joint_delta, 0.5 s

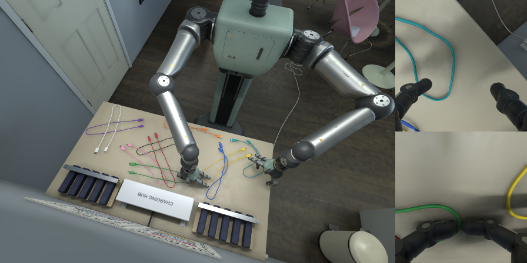R joints 82 13 -109 60 -62 1 43, 648 -103 -1, 10 4 -99, -10 99 3, 6, tips 0 -15 127, 23 99 133, 0 9 128, -23 95 135. L joints 95 47 -116 100 -60 0 3, 534 257 53, 6 -10 -99, 76 65 -2, 73, tips 0 46 145, 23 -102 130, 0 -44 147, -23 -102 129. Torso joints 772. Base. Camera 858 -48 966, -46 -8 -89, -26 96 5

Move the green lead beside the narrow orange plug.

R498492494496497492502494t500506501i500504496m500496503r500507494 L500499500499500501500501t500500500i500499499m500500500r500500500 B500500500
